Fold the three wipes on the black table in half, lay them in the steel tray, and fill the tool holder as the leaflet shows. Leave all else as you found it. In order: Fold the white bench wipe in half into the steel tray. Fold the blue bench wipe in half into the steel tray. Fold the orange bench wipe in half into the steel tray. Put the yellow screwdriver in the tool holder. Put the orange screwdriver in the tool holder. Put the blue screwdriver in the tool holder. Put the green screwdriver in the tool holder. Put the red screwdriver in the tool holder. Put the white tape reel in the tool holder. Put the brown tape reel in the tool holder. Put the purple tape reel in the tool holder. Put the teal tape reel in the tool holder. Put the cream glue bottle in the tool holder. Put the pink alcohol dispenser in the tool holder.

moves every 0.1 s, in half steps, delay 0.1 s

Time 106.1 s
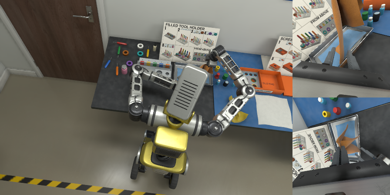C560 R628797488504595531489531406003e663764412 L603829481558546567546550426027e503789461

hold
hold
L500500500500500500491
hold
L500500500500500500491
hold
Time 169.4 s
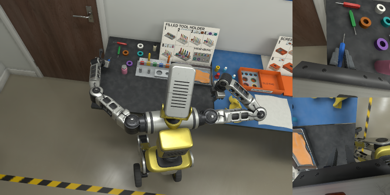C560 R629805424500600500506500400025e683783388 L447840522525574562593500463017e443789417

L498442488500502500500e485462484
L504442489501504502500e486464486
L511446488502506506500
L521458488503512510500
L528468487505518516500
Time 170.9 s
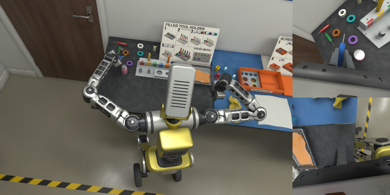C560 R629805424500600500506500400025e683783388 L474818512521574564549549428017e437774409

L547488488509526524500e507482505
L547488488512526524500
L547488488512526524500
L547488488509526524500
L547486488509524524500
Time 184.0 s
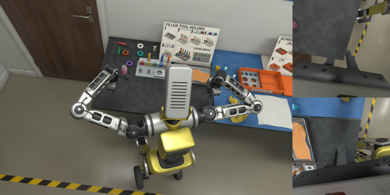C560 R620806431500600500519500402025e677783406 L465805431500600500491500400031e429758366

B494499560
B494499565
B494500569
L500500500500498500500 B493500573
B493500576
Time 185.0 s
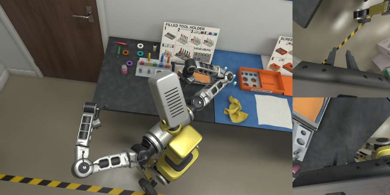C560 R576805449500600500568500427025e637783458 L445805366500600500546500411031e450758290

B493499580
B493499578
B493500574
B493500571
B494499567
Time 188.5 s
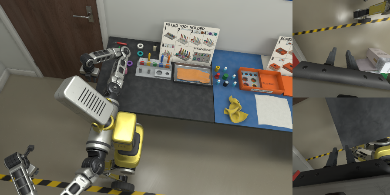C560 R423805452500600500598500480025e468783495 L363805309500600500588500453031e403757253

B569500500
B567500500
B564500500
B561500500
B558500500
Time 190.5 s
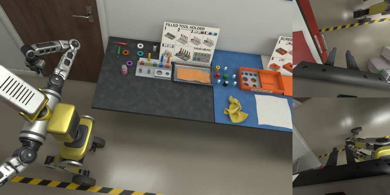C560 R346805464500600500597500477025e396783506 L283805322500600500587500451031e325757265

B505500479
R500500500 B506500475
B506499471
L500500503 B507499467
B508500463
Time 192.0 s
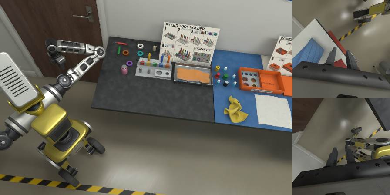C560 R380805478500600500575500434025e445783489 L257805383500600500553500415031e263757316

B515499429
R502500499 B515499427
B516499425
B516499423
B516499422
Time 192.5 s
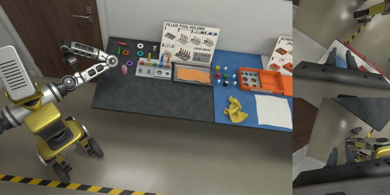C560 R401805477500600500553500415025e467784470 L256805422500600500528500404031e243757355

B517499420
B517499419
B517499417
B518498416
B518498415
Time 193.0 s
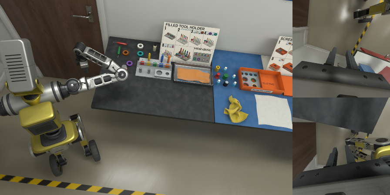C560 R422805470500600500525500403025e483784442 L267805462500600500496500400031e235757403

L501500502 B518499415
B518499415
B518499415
B518498414
B518498414
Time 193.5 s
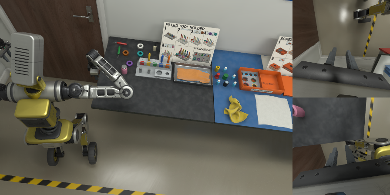C560 R442805456500600500492500400025e490784410 L293805499500600500464500407031e243757454

B518498415
B517499415
B517499416
B517499417
B517499418
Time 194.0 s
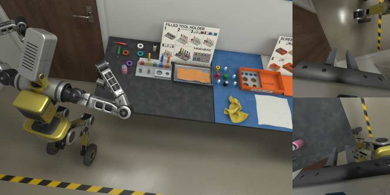C560 R455805436500600500460500408025e486784377 L328805525500600500436500423031e266757499

B517499419
B517499421
B517499422
B516498424
B515498426
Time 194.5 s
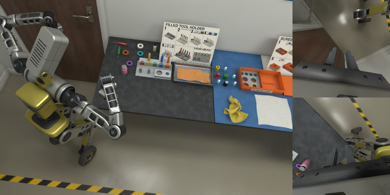C560 R462805415500600500434500425025e473784350 L368805538500600500415500447031e300757532

B515499429
B514500431
L498500501 B514499433
B514499435
B513499439
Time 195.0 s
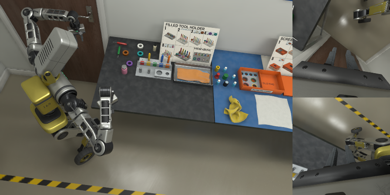C560 R462805395500600500416500445025e456784330 L404805539500600500404500471031e337757551

B512500442
R500500500 B511500445
B511499447
B511499451
L500500500 B510500454
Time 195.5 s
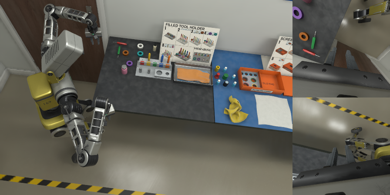C560 R458805380500600500406500465025e438784317 L433805533500600500400500493031e368757559

B508500458
B508500462
B507500465
B507500469
B506499473
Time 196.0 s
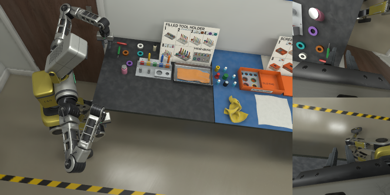C560 R453805370500600500402500479025e425784311 L451805525500600500400500508031e390757560

B505499477
B504500480
R501500502 L498500501 B503500485
B502500489
L498500501 B501500493
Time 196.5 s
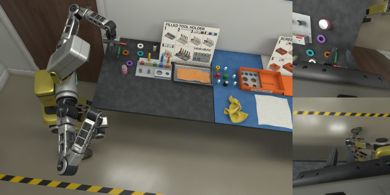C560 R451805365500600500401500487025e419783309 L460806520500600500401500515031e401757560

hold
hold
hold
hold
L502504506497500500503
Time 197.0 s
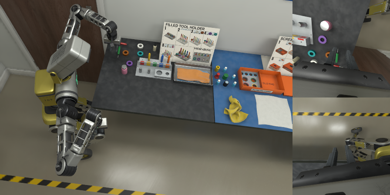C560 R450806365500600500401500488025e418783309 L461805520500600500401500516031e401757560

L501512514496498501500
L504522527491496502496
L509530539486496501500
L509540552481496502500
L509548559478494502500
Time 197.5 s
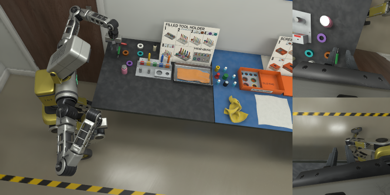C560 R450806365500600500401500488025e418783309 L463812528499599489401500513029e397765563

L512550562478494502500
L513550564478494502500
L512550562481494502500
L509550557483494501500
L508548545486496501500
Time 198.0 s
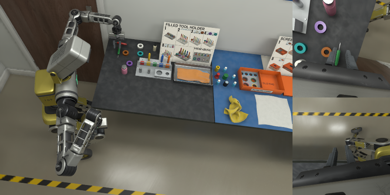C560 R450806365500600500401500488025e418783309 L466826545498595469400500507029e394773565

L505546535491498502500
L504546525496498501500
L504546517
L502540512
L502532509
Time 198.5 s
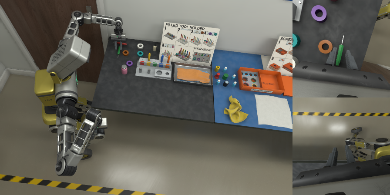C560 R450806365500600500401500488025e418783309 L467839552498593464400500506029e397776565

L499522506
L500512503
hold
hold
hold
L501504502
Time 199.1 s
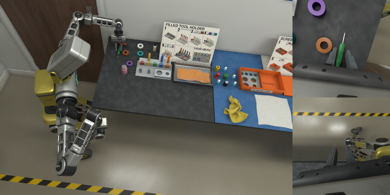C560 R450806365500600500401500488025e418783309 L467842553498593464400500506029e397777565

L501508502
L500512500499500498500
L500516500
L500516500
L500514500
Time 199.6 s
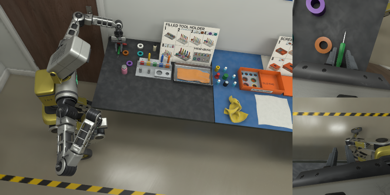C560 R450806365500600500401500488025e418783309 L467845553498593464400500506029e398778565

L500510500
hold
L502502499
L502502499500502500471
L500500500
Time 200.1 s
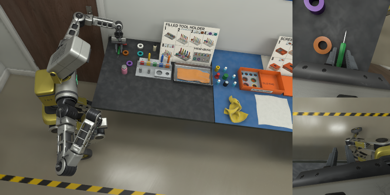C560 R450806365500600500401500488025e418783309 L467847553498593464400500506029e398778565

L500500500500500500500
L500500500
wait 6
L499494498
L500486497
L501474494
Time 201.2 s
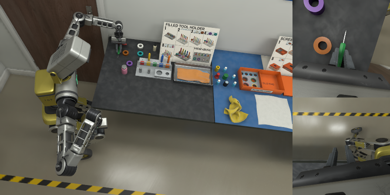C560 R450806365500600500401500488025e418783309 L467846553498593464400501506017e398778565

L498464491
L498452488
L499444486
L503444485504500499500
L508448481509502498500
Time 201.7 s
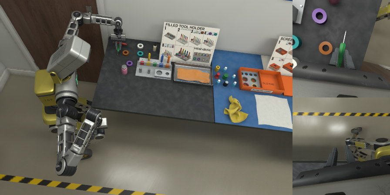C560 R450806365500600500401500488025e418783309 L467832549499594465400501506015e396775565

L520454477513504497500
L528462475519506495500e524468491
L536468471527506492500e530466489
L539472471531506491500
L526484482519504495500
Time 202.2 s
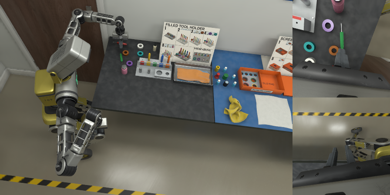C560 R450805365500600500401500488025e418783309 L475822542503599486401505512000e402768563

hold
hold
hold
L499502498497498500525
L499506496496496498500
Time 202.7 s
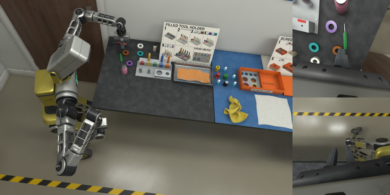C560 R450806365500600500401500488025e418783309 L476822541504599487401505512006e403767562

L497514493492492496500
L496520488486490496500
L496526485481486495500
L495530484478482495500
L493532482478482495500
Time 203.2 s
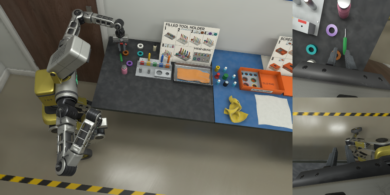C560 R450806365500600500401500488025e418783309 L475828538510596474401510499025e398772564

L493532482478484495500
L496534485479486493500
L496534488485488494500
L497534493490492498500
L499534496494496499500
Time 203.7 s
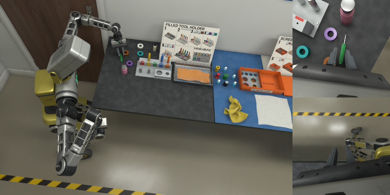C560 R450805365500600500401500488025e418783309 L474837534518590461402513485025e393777566

L500530500
L498524501
L500516500
L500510500
L500504500
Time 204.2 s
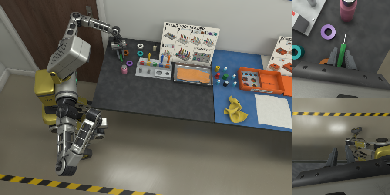C560 R450806365500600500401500488025e418783309 L473843534519590460402513484025e393779566

hold
hold
L500502500499498498500
L499506498
L497510500
L498510501
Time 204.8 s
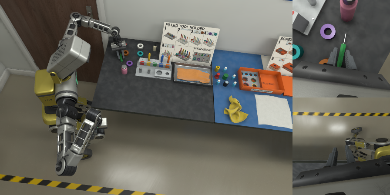C560 R450806365500600500401500488025e418783309 L473844534520590460402514483025e393779566

L500510500
L500508500
L500506500
L500504500
L500504500
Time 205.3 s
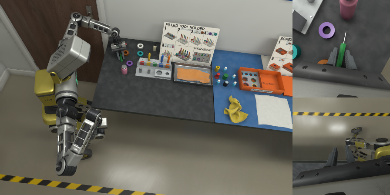C560 R450806365500600500401500488025e418783309 L473846534520590460402514483025e393780566

hold
L500502500
hold
L500504500
hold
L500506500
hold
L500500500
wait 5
L500500500500500500475
hold
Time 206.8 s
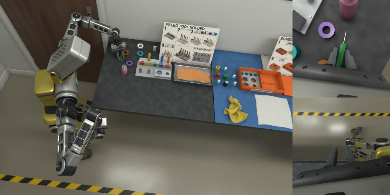C560 R450806365500600500401500488025e418783309 L473846534520590460402514484025e393780566

hold
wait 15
L500498500
hold
L500498500
hold
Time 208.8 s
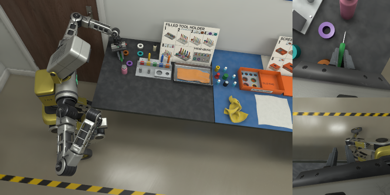C560 R450806365500600500401500488025e418783309 L473846534520590460402514483017e393780566

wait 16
L500502500502500499515
L500502500502500499509
L500500500500500500500
hold
hold
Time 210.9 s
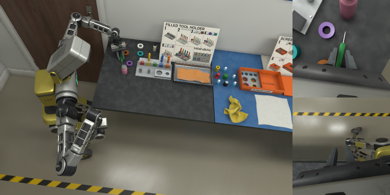C560 R450806365500600500401500488025e418783309 L473846534520590460402514484026e393780566

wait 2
L498498501504500505500
L498496501505500509500
L500496503507498512500
L500498503508498514500
L500502503510500515500
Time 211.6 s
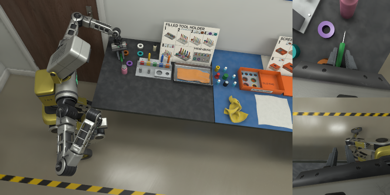C560 R450806365500600500401500488025e418783309 L473846534514593465402508483026e397778565

L498504501510500515500
L500502500508500509500
hold
hold
hold
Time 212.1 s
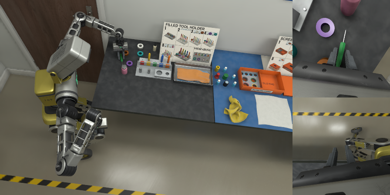C560 R450806365500600500401500488025e418783309 L473846535505595470401500484026e401777564

L500502500
L500504500498500501500
L500506500
L500506500
hold
L500502500
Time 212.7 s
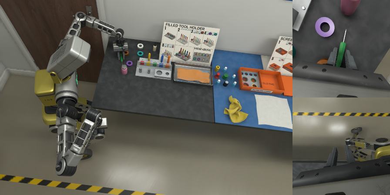C560 R450806365500600500401500488025e418783309 L473847535505595470401500484026e402777564

L500502500
L500502500
L500502500
L500504500
hold
L500500500
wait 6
L500502500499500498475
hold
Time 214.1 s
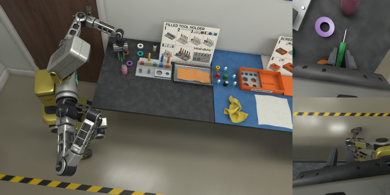C560 R450806365500600500401500488025e418783309 L473847535505595469401500484025e401777564

hold
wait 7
L500500500
L500496500
L500492500
L500486500
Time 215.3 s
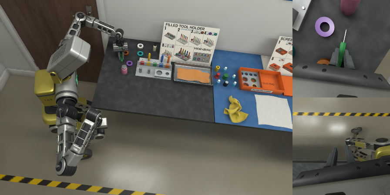C560 R450806365500600500401500488025e418783309 L473847535505595469401500484017e401777564

L500480500
L500474500
L500472500501500502500
L502470499
L502472499504502499500
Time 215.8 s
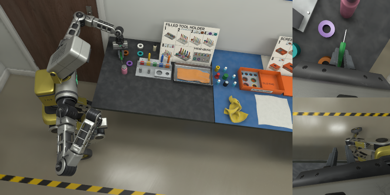C560 R450805365500600500401500488025e418783309 L473840535505595470401500484017e400776564

L502472499507504499500
L503474500512504498500
L504478499516504497500
L503482497520506497500
L503484497523508497500
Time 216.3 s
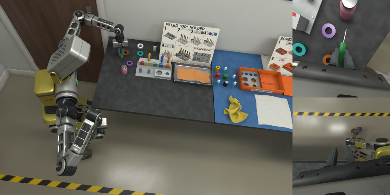C560 R450805365500600500401500488025e418783309 L474833535506598480401504487017e401773564

L506484498523508497500
L506484498525508496500
L506484498525508496500
L506484498525508496500e512478493
L506484498525508496500e515476490
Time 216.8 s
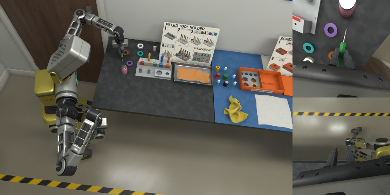C560 R450806365500600500401500488025e418783309 L475829534509600502400509497017e405768562

L506482498525508496500
L506482498525508496500
L506482498525508496500
L509482498525508496500
L509482498526508497500
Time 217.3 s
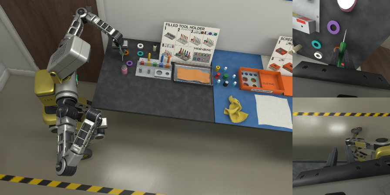C560 R450805365500600500401500488025e418783309 L477824533514596525401513507017e410763559

L509484495526510497500
L512484493525508496500
L518484491525508496500
L522486490525508496500
L527488489525508496500
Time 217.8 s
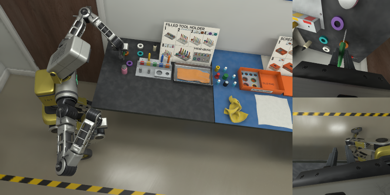C560 R450805365500600500401500488025e418783309 L481820531521586546403514519017e418758554

L533488486525508496500
L534488485525508496500
L535488482525510496500e543480458
L535488482526510494500
L535486482526508494500
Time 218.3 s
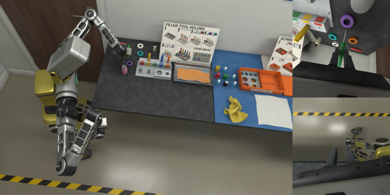C560 R450806365500600500401500488025e418783309 L490816527529572563405512530017e430753543

L535488482525508496500
L535488482525508496500
L535488482525508496500
L536488481525508496500
L537488483523508497500
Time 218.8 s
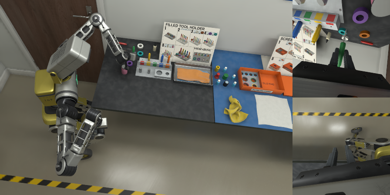C560 R450806365500600500401500488025e418783309 L499813523536554576408507539017e441752531

L540490483520508497500
L543492483517506496500
L546496484516506497500
L550498483513506497500
L554502485509504498500
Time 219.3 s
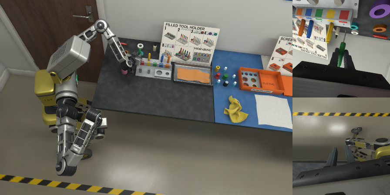C560 R450806365500600500401500488025e418783309 L511811518543539582411502545017e448754520

L558502486507502499500
L558504486506502498500
L555504489504504499500
L553506493504504499500
L548506500e517532479
